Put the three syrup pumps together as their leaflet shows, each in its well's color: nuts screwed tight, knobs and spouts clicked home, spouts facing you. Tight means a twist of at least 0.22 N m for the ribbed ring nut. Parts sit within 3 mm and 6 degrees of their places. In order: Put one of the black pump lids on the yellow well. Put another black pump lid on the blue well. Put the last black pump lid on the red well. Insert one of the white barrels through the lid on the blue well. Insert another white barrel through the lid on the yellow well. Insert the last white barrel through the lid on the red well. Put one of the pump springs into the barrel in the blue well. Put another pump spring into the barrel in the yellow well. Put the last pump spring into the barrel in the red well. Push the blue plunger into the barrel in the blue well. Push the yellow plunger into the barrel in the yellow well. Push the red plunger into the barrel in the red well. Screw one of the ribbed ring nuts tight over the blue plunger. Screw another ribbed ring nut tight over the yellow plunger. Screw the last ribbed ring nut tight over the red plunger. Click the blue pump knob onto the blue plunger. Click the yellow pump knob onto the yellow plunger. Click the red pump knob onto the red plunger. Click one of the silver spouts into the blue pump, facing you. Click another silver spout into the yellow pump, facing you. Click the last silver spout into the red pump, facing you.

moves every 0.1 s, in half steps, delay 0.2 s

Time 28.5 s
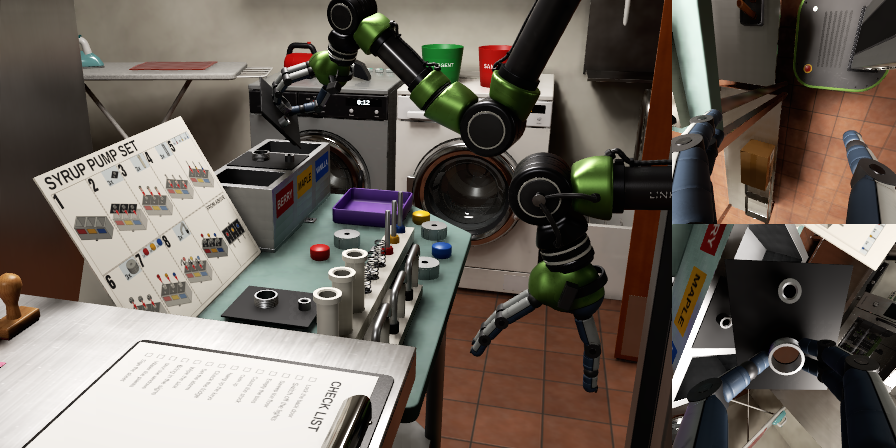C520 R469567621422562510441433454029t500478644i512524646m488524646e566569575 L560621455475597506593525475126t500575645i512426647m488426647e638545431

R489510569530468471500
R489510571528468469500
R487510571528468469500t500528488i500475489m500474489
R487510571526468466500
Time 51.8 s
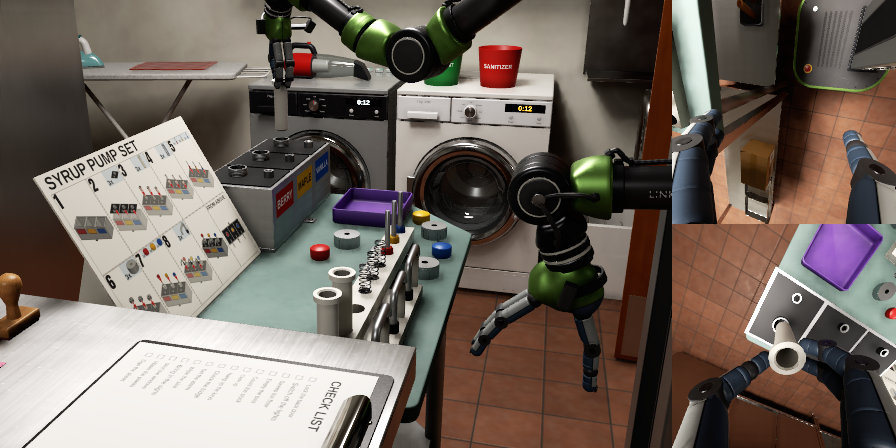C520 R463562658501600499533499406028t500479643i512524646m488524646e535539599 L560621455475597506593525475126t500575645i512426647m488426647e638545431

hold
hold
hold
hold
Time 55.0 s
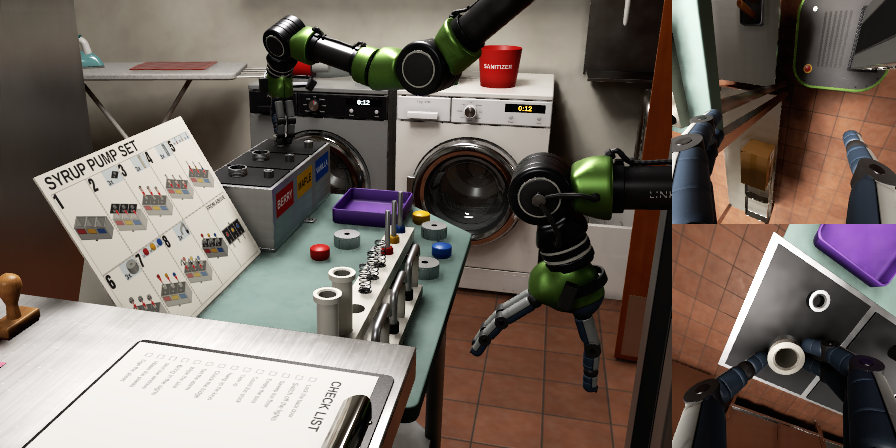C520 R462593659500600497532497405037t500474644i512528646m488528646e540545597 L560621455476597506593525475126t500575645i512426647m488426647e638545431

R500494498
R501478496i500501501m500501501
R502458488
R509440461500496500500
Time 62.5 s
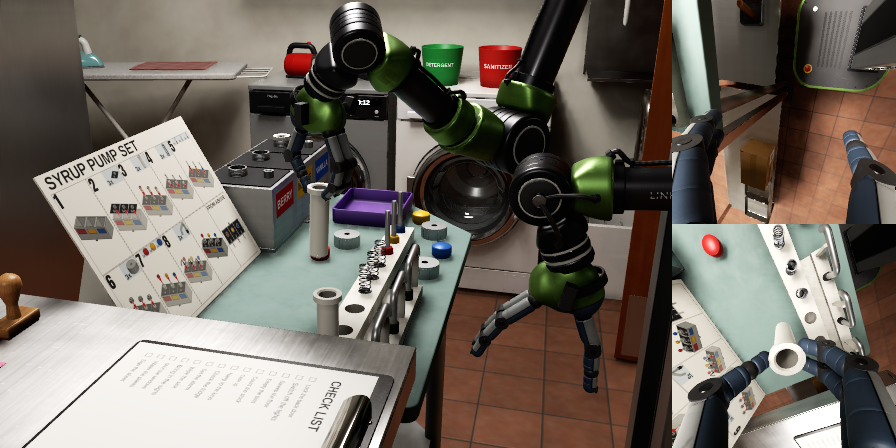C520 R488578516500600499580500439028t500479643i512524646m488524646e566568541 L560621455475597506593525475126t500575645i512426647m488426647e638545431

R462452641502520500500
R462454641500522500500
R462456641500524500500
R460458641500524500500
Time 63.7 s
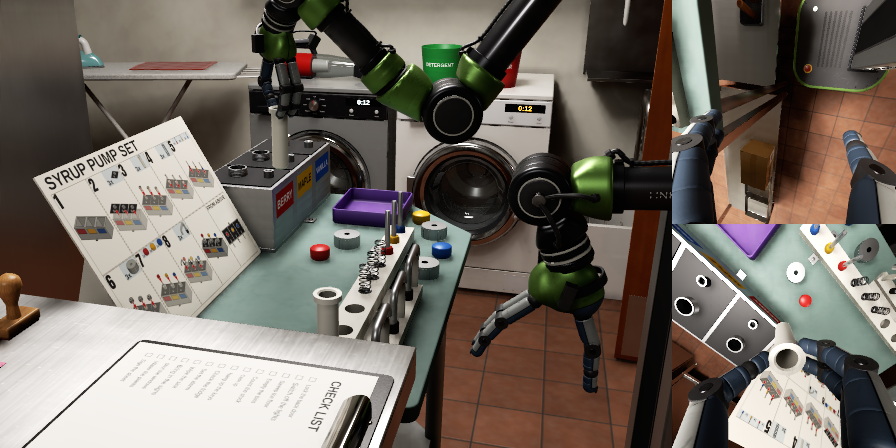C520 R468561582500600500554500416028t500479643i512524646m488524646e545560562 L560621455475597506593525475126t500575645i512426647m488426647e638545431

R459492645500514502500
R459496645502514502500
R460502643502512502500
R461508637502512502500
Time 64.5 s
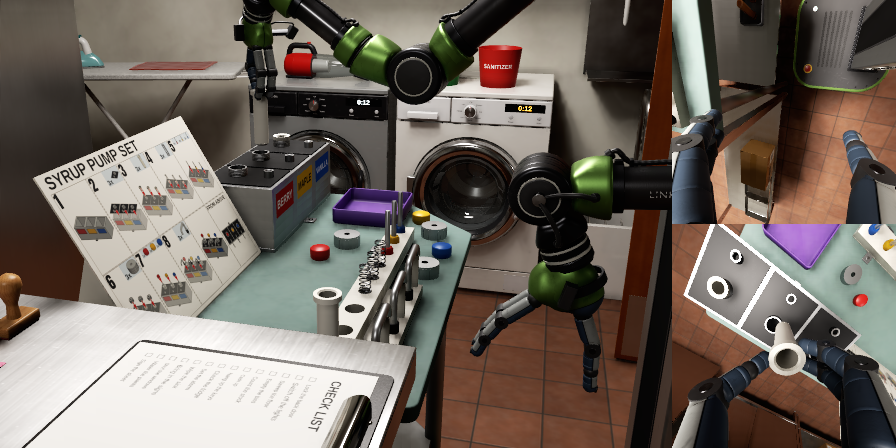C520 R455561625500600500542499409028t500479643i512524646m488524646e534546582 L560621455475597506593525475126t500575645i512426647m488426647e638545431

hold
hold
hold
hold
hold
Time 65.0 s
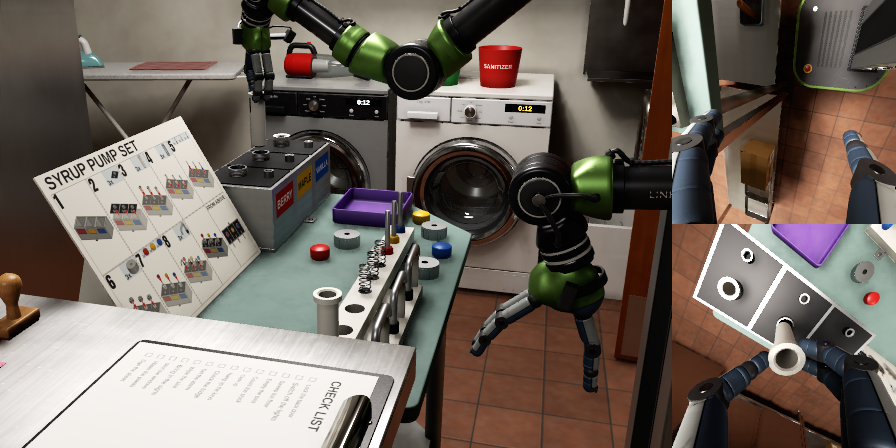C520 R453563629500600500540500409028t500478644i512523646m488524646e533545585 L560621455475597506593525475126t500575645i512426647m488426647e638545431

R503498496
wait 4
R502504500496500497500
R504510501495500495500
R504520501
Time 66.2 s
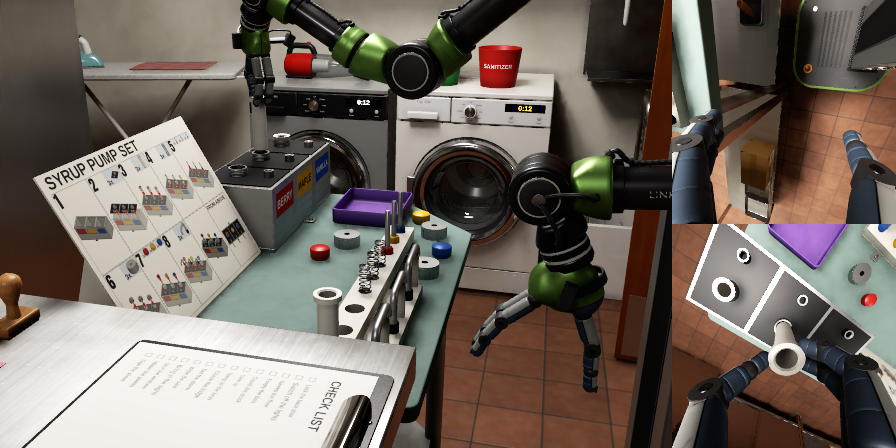C520 R454566629502600498540497409028t500478644i512523646m488524646e533545585 L560621455476597506593525475126t500575645i512426647m488426647e638545431

R502604498
R502602498
R502594498
R502572498
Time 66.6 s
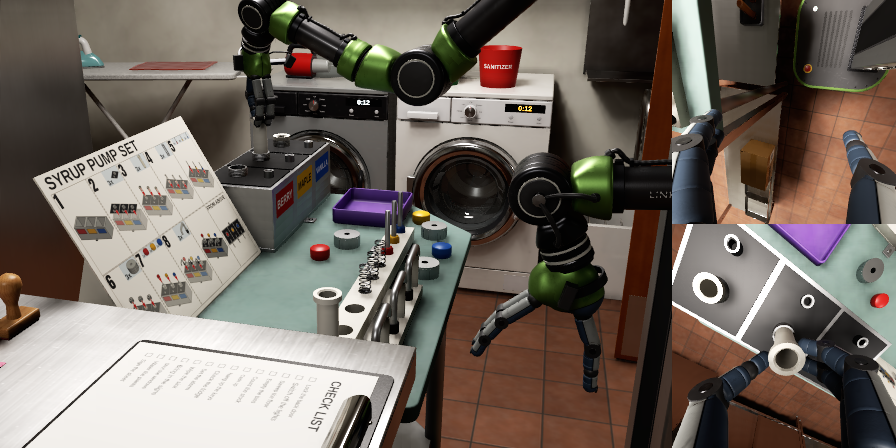C520 R454578629502600497540497409028t500478644i512523646m488524646e536548584 L560621455475597506593525475126t500575645i512426647m488426647e638545431

R504552499t500520492i500480492m500480492
Rt500507498i500493498m500493498
Rt500499500i500501500m500501500
Rt500499500i500503500m500502500
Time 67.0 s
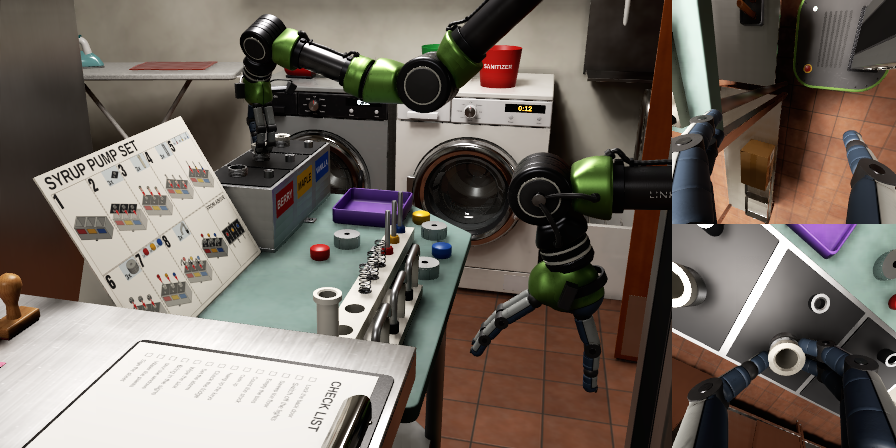C520 R454591629502600497540497409028t500478644i512523646m488524646e539551583 L560621455476597506593525475126t500575645i512426647m488426647e638545431

Rt500498500i500503500m500503500
Rt500497500i500504500m500504500
Rt500493500i500506500m500506500
Rt500492501
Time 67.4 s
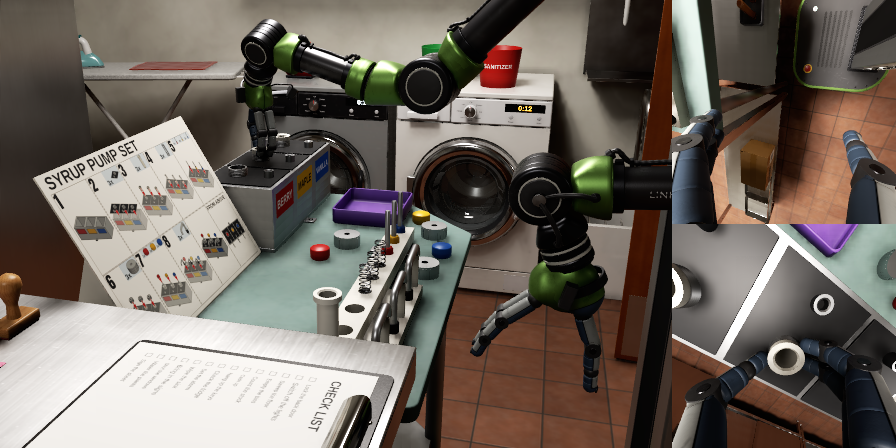C520 R454593629502600497540497409034t500475644i512526646m488526646e539551583 L560621455475597506593525475126t500575645i512426647m488426647e638545431

Rt500495501
R502494498
R503478496i500501501
R504460489
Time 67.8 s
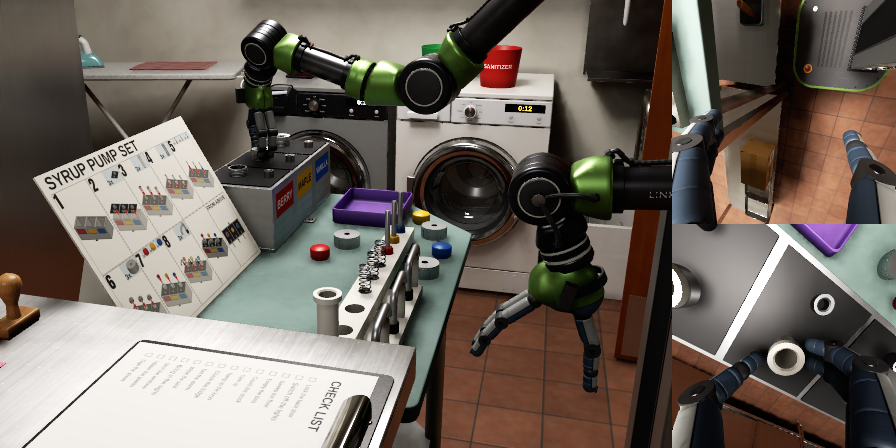C520 R454593629502600497540497409046t500468645i512531646m488532646e539551583 L560621455476597506593525475126t500575645i512426647m488426647e638545431

R509442461500496500500
R517434430500492500500t500499500i500501500m500501500
R525440397500488500500
R531450374500484500500
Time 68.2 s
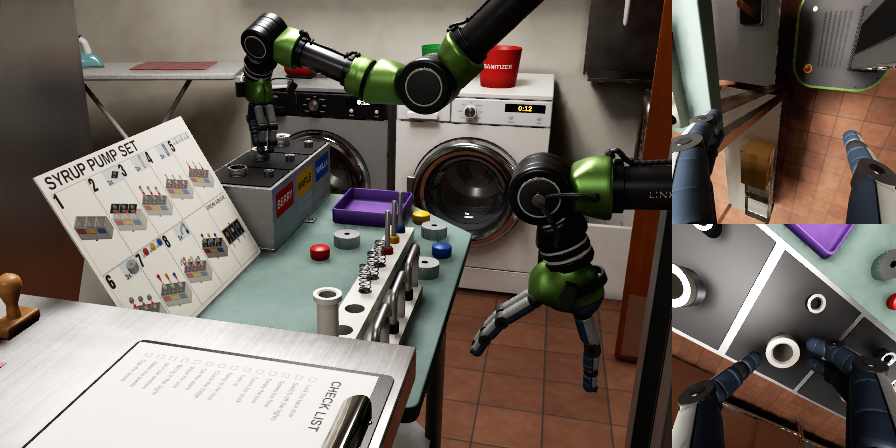C520 R454589628502600497541497409048t500467645i512532647m488532646e539551582 L560621455476597506593525475126t500575645i512426647m488426647e638545431

R533464362500482500500
R535476354500480500500
R537486352500480500500
R537492350500478500500
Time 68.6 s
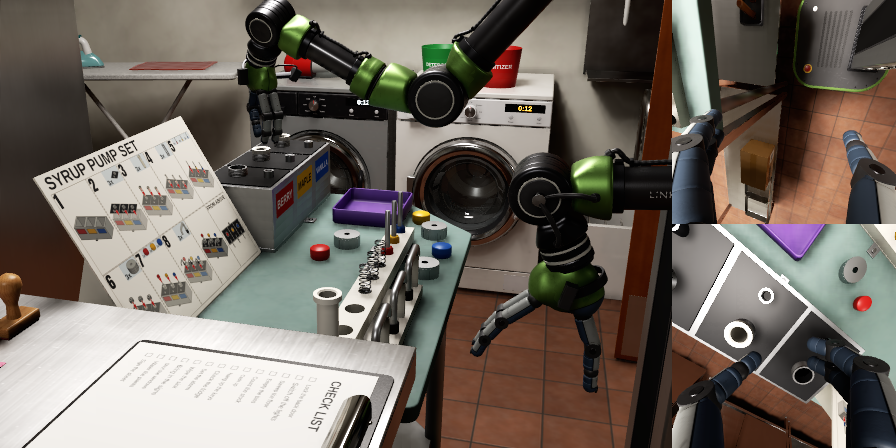C520 R458580610501600498547498412049t500467645i512533647m488533646e543556574 L560621455476597506594525475126t500575645i512426647m488426647e638545431

R537496352500478500500
R537500352500478500500
R537502352500478500500
R539504353500480500500
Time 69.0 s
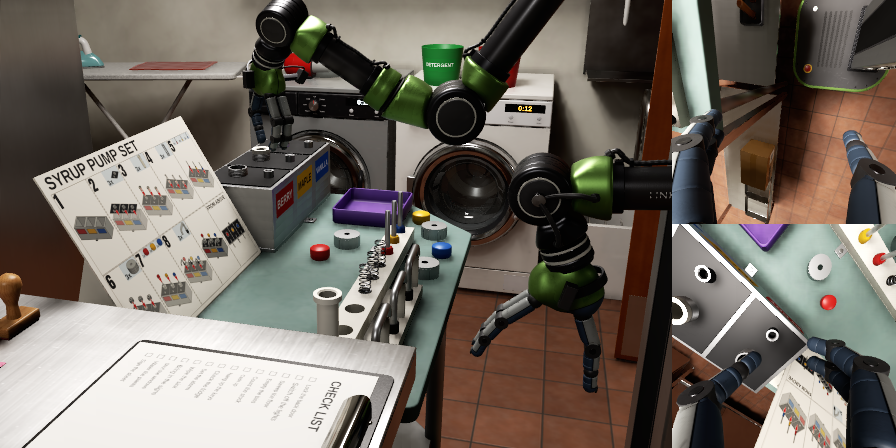C520 R463579587501600499557498418049t500466645i512533647m488533646e549562565 L560621455476597506593525475126t500575645i512426647m488426647e638545431

R539506353500480500500
R539506353500482502500
R539508353500482500500
R537508352500482500500
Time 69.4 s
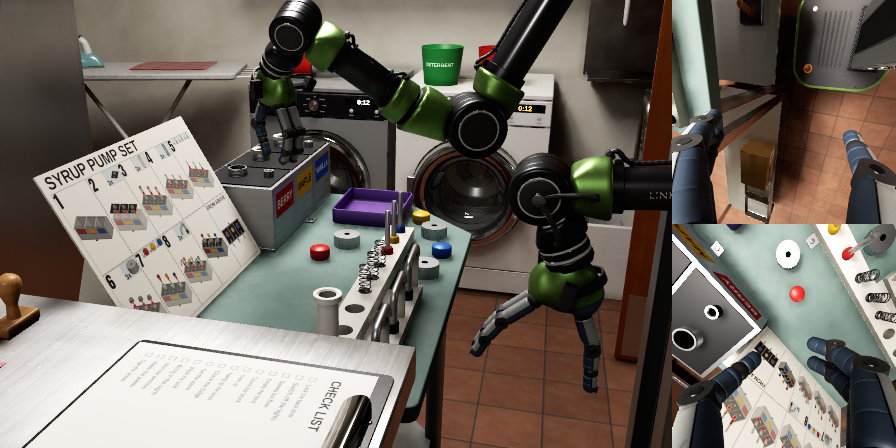C520 R469579564501600500566499425049t500466645i512533647m488533646e555565556 L560621455476597506594525475126t500575645i512426647m488426647e638545431

R537508352498484500500
R537510352498484500500
R539510353498486500500
R539512353500486500500
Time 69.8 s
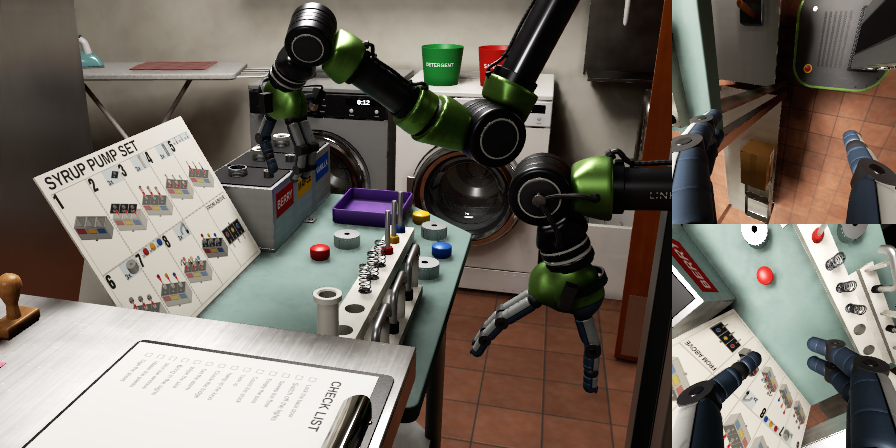C520 R475581541501600500573500432049t500466645i512533647m488533646e560567549 L560621455476597506593525475126t500575645i512426647m488426647e638545431

R537512354500486502500
R537514354500488502500
R537516354498488500500
R537518354498488500500
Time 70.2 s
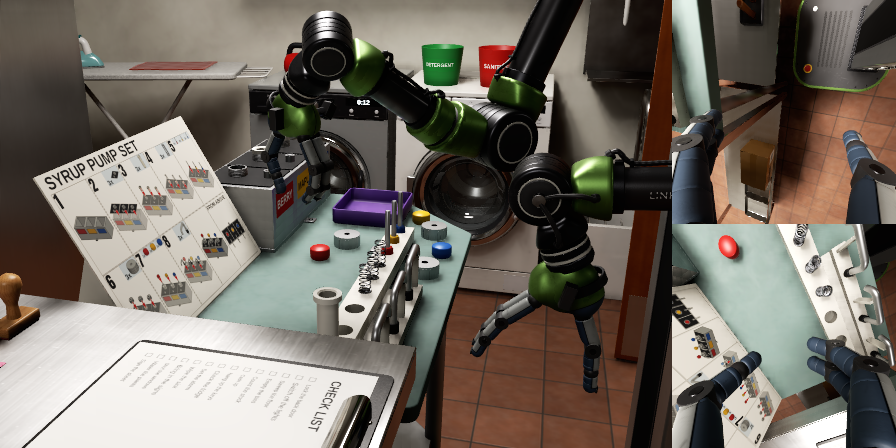C520 R480582518501600500578500437049t500466645i512533647m488533646e562567541 L560621455476597506593525475126t500575645i512426647m488426647e638545431

R537520354498488500500
R537522354500490502500
R538528357500490502500
R535532364500490500500
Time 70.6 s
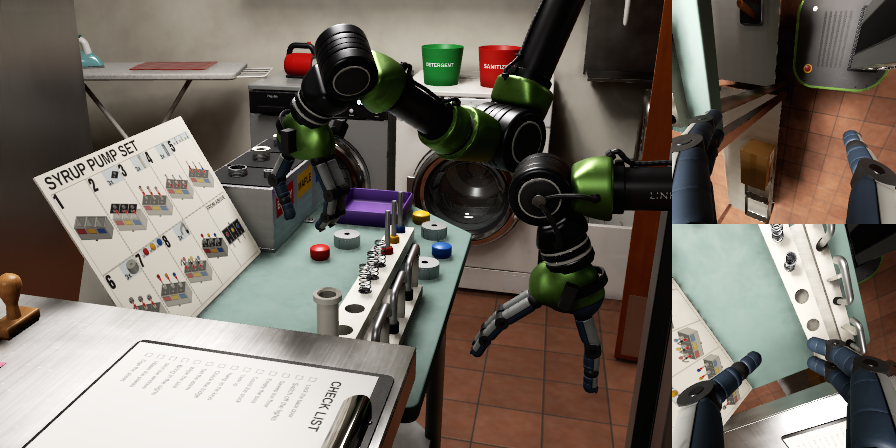C520 R486585496500600500582500443049t500466645i512533647m488533646e563565533 L560621455476597506593525475126t500575645i512426647m488426647e638545431

R530536390498492500500
R523536421498494500500
R514526456
hold
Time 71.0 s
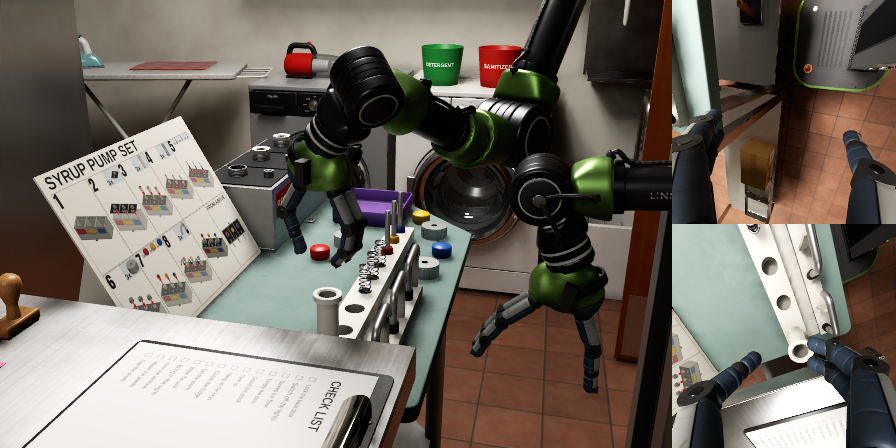C520 R491590474500600501585500447049t500466645i512533647m488533646e563561523 L560621455475597506593525475126t500575645i512426647m488426647e638545431

hold
hold
R502500500
hold
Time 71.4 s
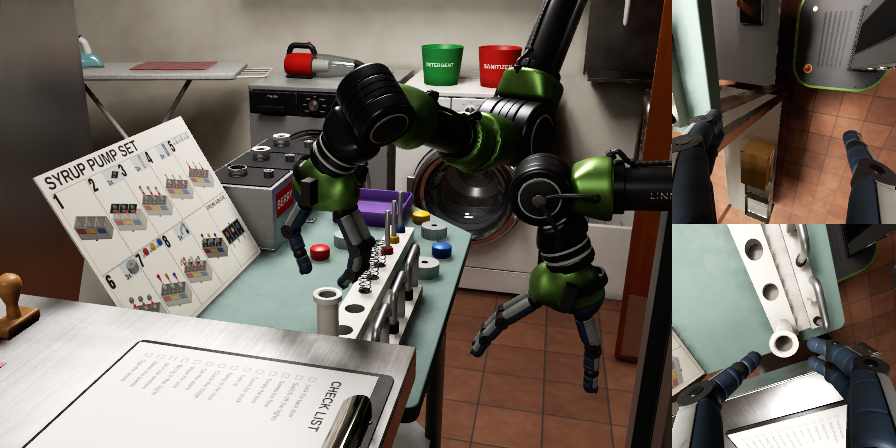C520 R493593468500600500585500448049t500466645i512533647m488533646e563560521 L560621455475597506593525475126t500575645i512426647m488426647e638545431

hold
hold
hold
R499500504
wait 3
R502498502
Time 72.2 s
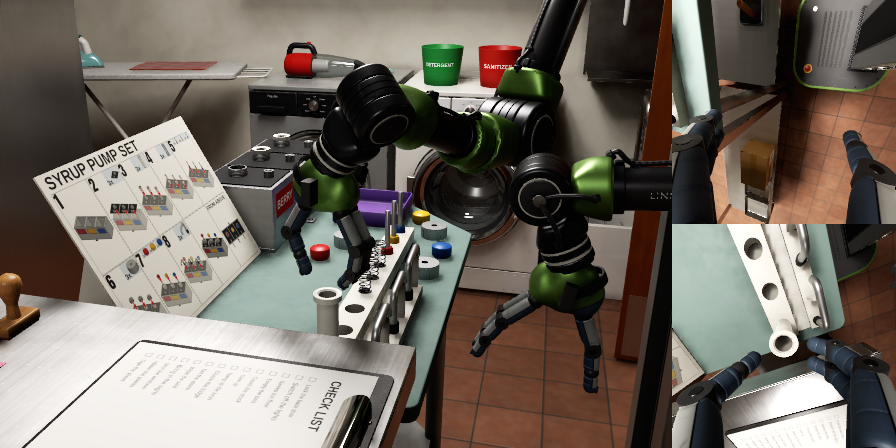C520 R492594468500600500585500448049t500466645i512533647m488533646e563560521 L560621455475597506593525475126t500575645i512426647m488426647e638545431

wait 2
R501518504
R503536507
R503548507
R501546504t500503501i500496500m500497501
R502532502t500510501i500489500m500489501
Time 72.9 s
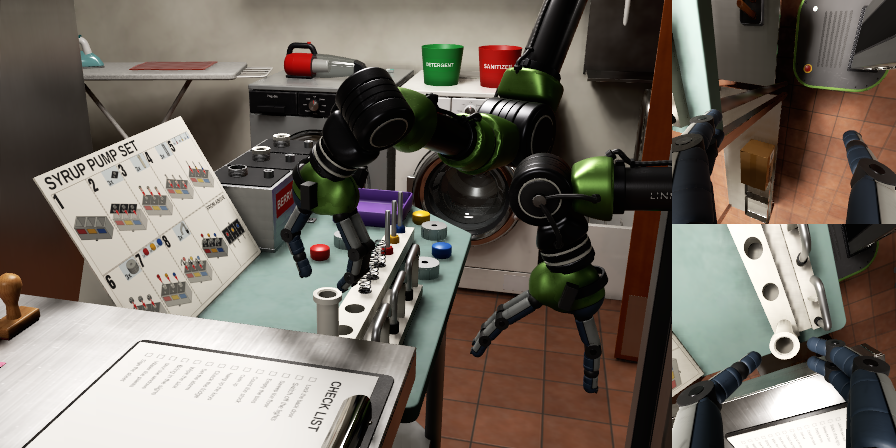C520 R492596469500600500585500448049t500466645i512533647m488533646e564561522 L560621455475597506593525475126t500575645i512426647m488426647e638545431

Rt500512498i500491499m500491499
Rt500502500i500498500m500498500
Rt500503499i500497499m500497499
Rt500518494i500485496m500484496
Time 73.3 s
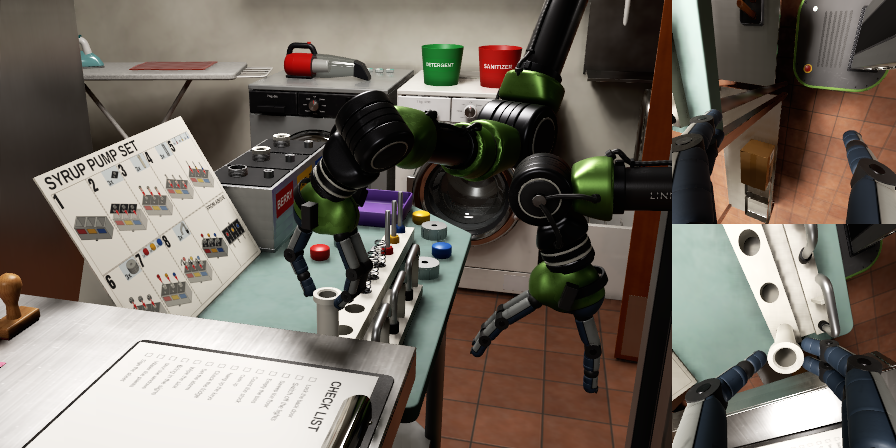C520 R493602469500600500585500448034t500474645i512526647m488526647e565562523 L560621455475597506593525475126t500575645i512426647m488426647e638545431

Rt500534483i500473490m500471489
Rt500538478i500469487m500468486
Rt500531484i500474490m500472489
R500496502t500525489i500478492m500476491
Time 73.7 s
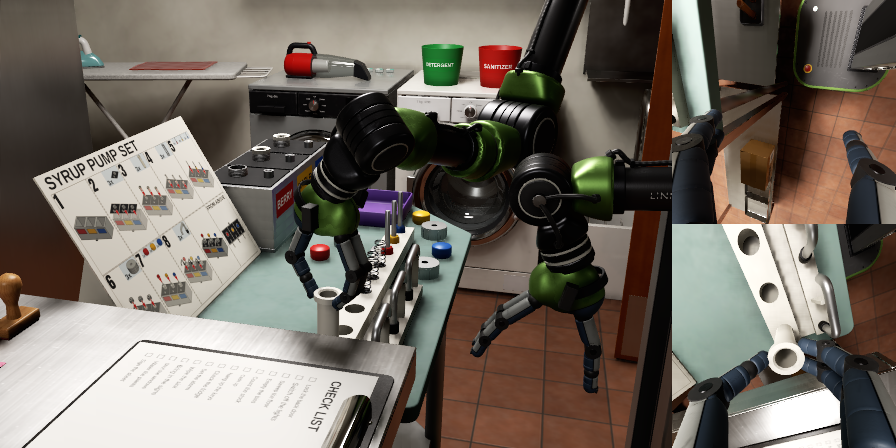C520 R493602469500600500585500448028t500478644i512523646m488524646e565562523 L560621455475597506593525475126t500575645i512426647m488426647e638545431

R500478502t500521492i500481494m500479493
R500458502
R499440504t500521492i500482494m500480493
R498432510
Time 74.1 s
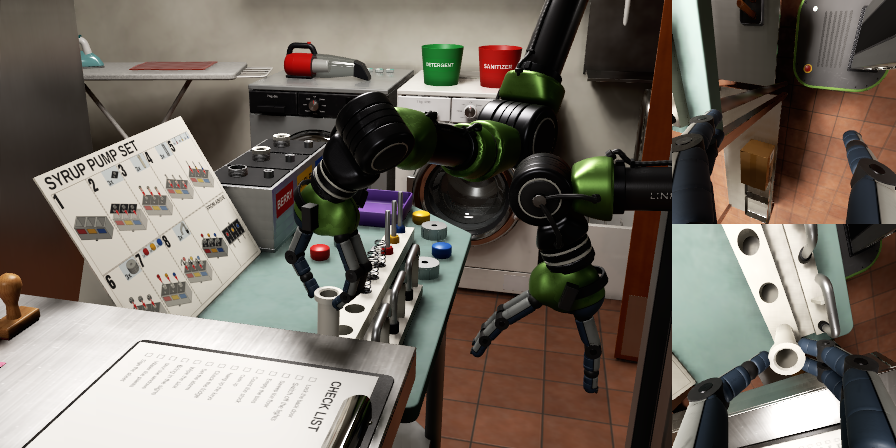C520 R493602469500600500585500448028t500478644i512523646m488524646e565562523 L560621455475597506593525475126t500575645i512426647m488426647e638545431

R490432533500504500500t500524490i500480493m500478492
R481434562500506500500t500526488i500478492m500476491
R471438594500508500500t500525489i500479492m500477491
R460440617500510500500t500519493i500483495m500482494
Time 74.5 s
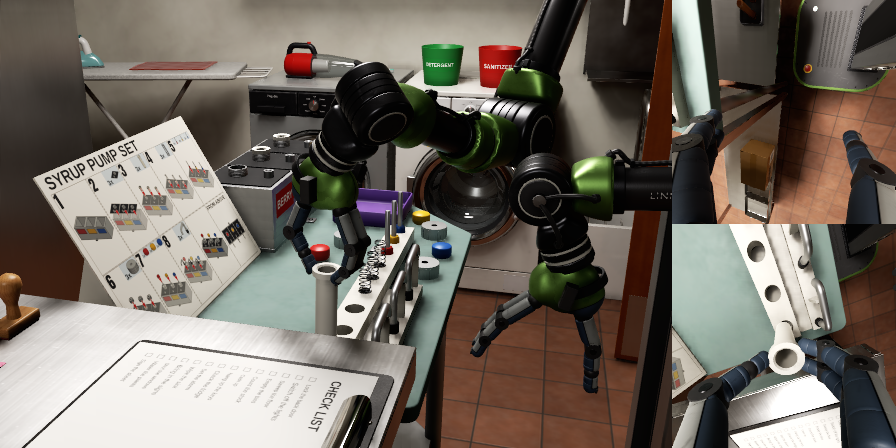C520 R492592470500600500585500448028t500478644i512523646m488524646e563561522 L560621455475597506593525475126t500575645i512426647m488426647e638545431

R456444628500512500500
R453448634500512500500
R453452636502514500500t500521492i500482494m500480493
R453454638502514500500t500519493i500483494m500482494
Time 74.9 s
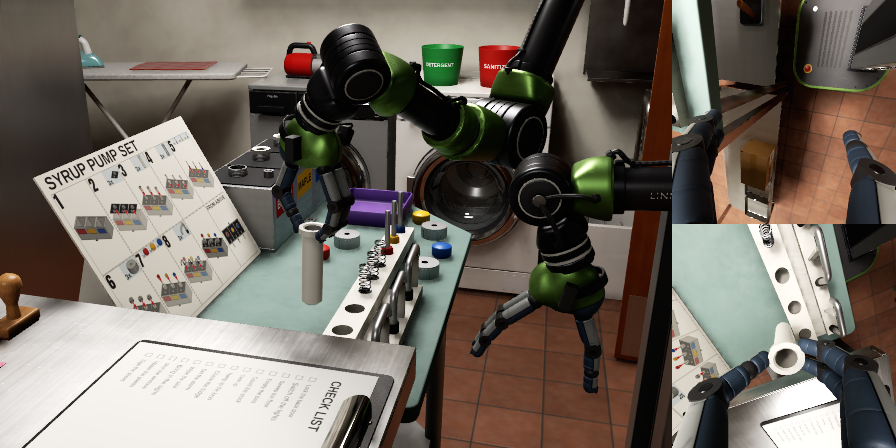C520 R486583486500600499583500444028t500478644i512523646m488524646e561562527 L560621455475597506593525475126t500575645i512426647m488426647e638545431

R452456640502516500500
R452456640502518500500
R450460639502522500500
R450462639500524500500
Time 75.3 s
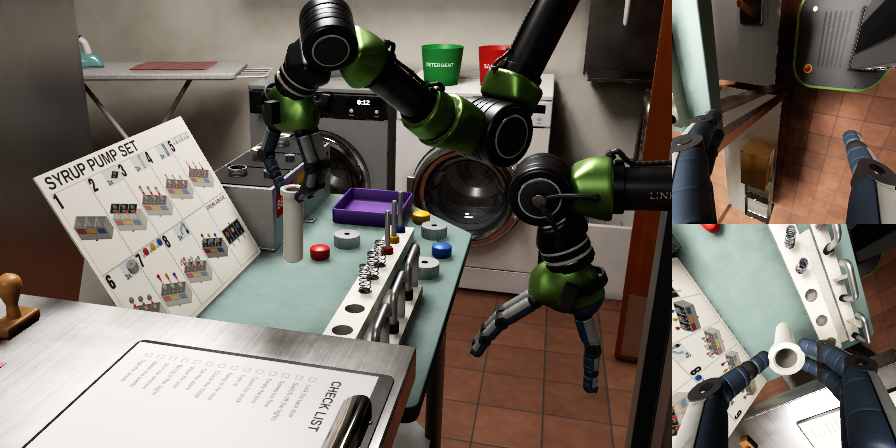C520 R478575507500600500578500438028t500478644i512523646m488524646e556562534 L560621455475597506593525475126t500575645i512426647m488426647e638545431

R448464641500526500500
R450466641500524500500
R450470641502522500500
R452472642502520500500
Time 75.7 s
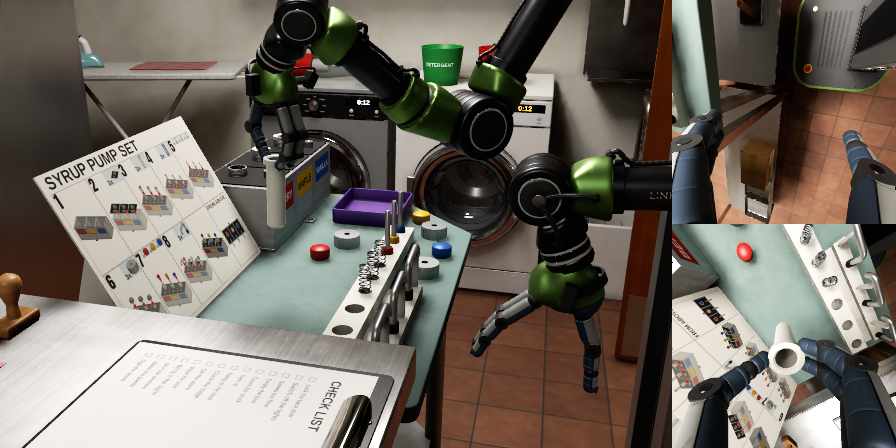C520 R470570528500600500570500429028t500478644i512523646m488524646e550561541 L560621455475597506593525475126t500575645i512426647m488426647e638545431

R451474644502518500500
R453474644502516502500
R453476644500516502500
R455478644500514502500
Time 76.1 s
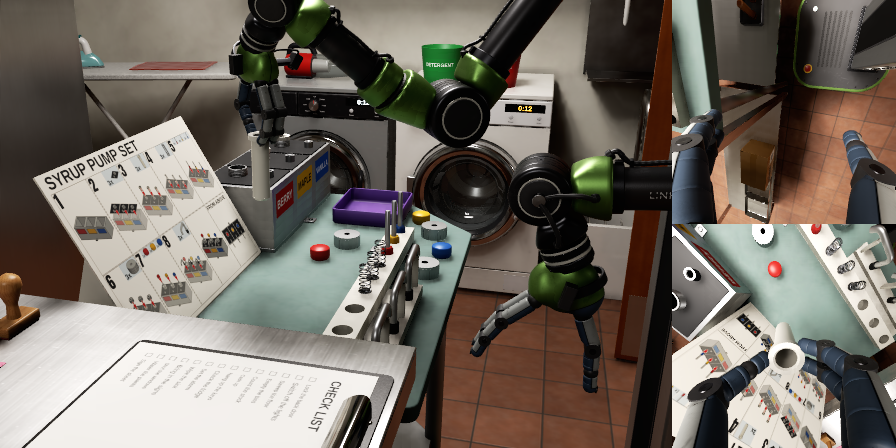C520 R462565550500600500561500421028t500478644i512523646m488524646e543557549 L560621455476597506593525475126t500575645i512426647m488426647e638545431

R453480644500514500500
R455482644502512500500t500520493m500481494
R456488642502512500500t500518494m500482494
R457494636502510500500t500522492i500481494m500480493
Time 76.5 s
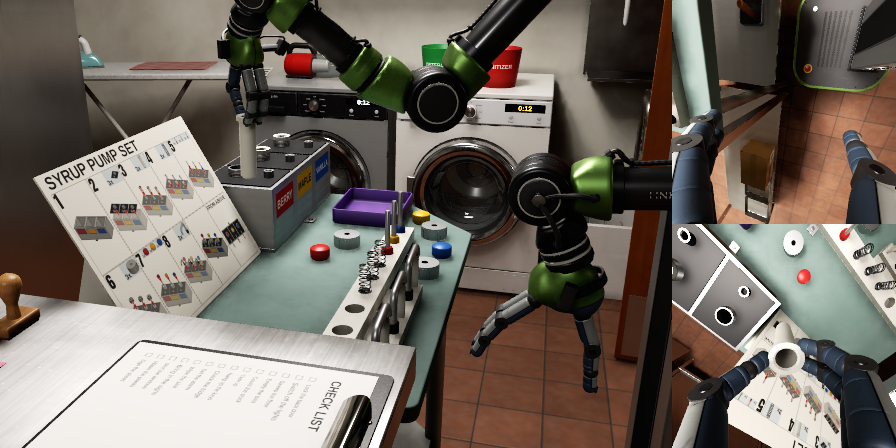C520 R454562572500600499555499416028t500478644i512523646m488524646e536553558 L560621455476597506593525475126t500575645i512426647m488426647e638545431

R465504612500510502500t500524490i500479493m500478492
R475512583t500527488i500478491m500476491
R487514548
Rt500521492i500482494m500481493
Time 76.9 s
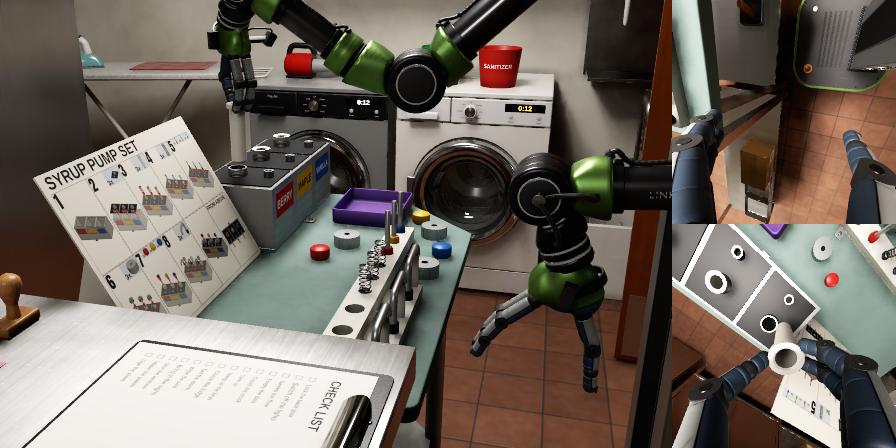C520 R447561593501600500550499413028t500478644i512523646m488524646e530547568 L560621455476597506593525475126t500575645i512426647m488426647e638545431

Rt500517494i500486495m500484494
hold
Rm500484495
Rt500518494i500484495m500483495
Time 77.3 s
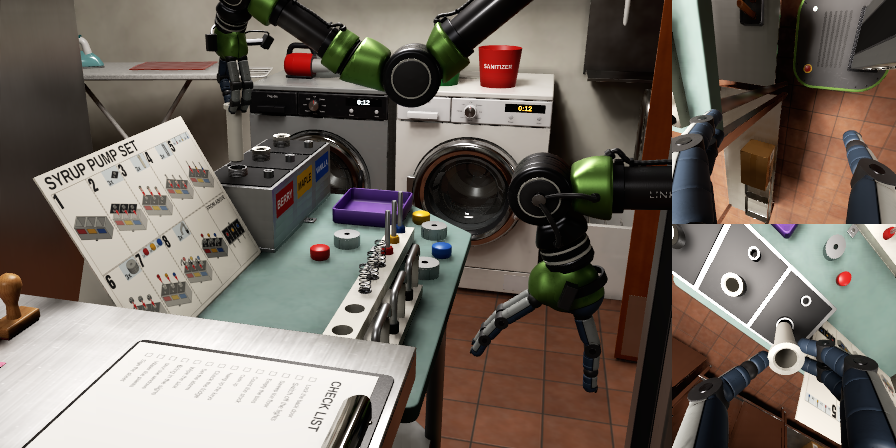C520 R445563599500600500548500412028t500477644i512523646m488524646e530545571 L560621455475597506593525475126t500575645i512426647m488426647e638545431

Rt500519493m500482494
hold
R502498498
R503498496
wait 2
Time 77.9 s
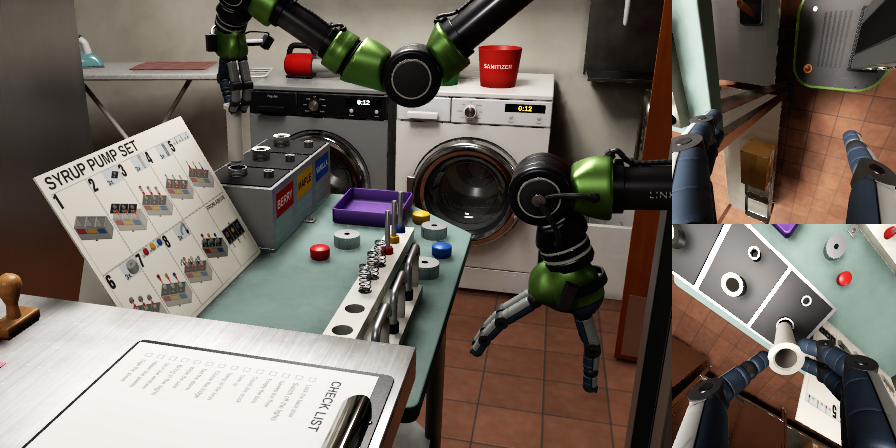C520 R445563599500600500548500412029t500477644i512523646m488524646e530546571 L560621455476597506593525475126t500575645i512426647m488426647e638545431

hold
R504506501498500498500
R506514503
R506524503
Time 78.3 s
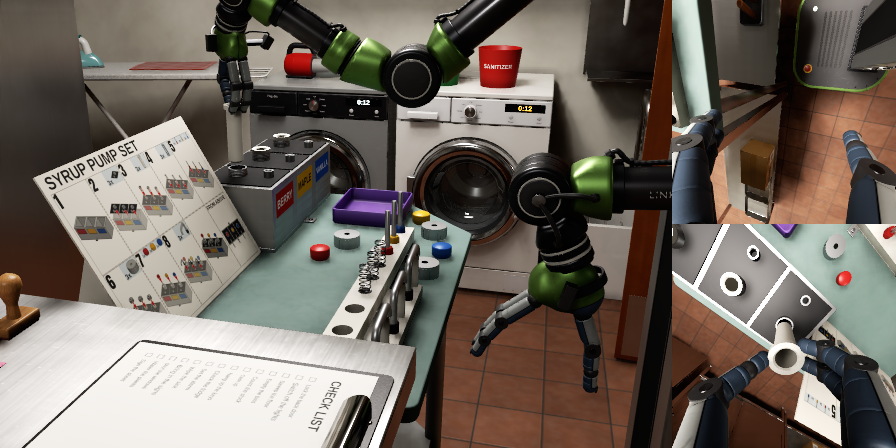C520 R445563599500600500548500412029t500477644i512523646m488524646e530546571 L560621455476597506593525475126t500575645i512426647m488426647e638545431

R504534503
R502554500
R502574500
R502594500
